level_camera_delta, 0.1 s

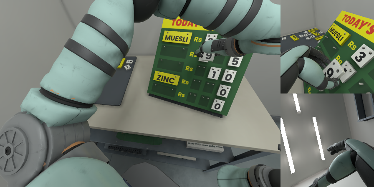R 221 166 12, -25 -89 39, 73 -44 -52, 81, tips 13 -10 103, 18 89 104, 3 90 105. L 237 242 386, 34 74 58, 90 -7 -43, 33, tips 12 -16 104, 18 -60 105, 3 -61 105. Base. Head 39 42. Camera 482, -8 75 65, 99 10 0

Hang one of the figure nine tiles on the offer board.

R500500500500500500500t500500500i500500500m500500500 L537509497512500500486t501481496i499513497m500507498 B500500500
